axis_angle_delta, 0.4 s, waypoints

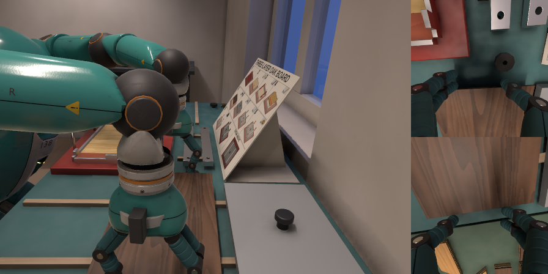R 466 -554 868, 0 -3 -100, 98 -20 1, 71, tips 0 -44 145, 12 45 147, -12 44 147. L 495 -234 866, 0 1 -100, 98 -20 0, 72, tips 0 45 146, 12 -44 147, -12 -45 147. Base. Camera 492 -827 1178, 12 92 -36, 99 -12 4

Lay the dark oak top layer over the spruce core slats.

right position: -1.8 3.5 2.4; rotation: 0.99 0.04 0.16 0.9; gripper: 7.4; thumb: 0.0 -0.3 0.0; index: 0.0 -0.2 0.0; middle: 0.0 0.0 0.0
left position: -2.3 2.4 2.3; rotation: -0.93 0.34 0.15 0.8; gripper: 7.3; thumb: 0.0 0.1 0.0; index: 0.0 0.0 0.0; middle: 0.0 0.2 0.0
base: 0.0 0.0 0.0
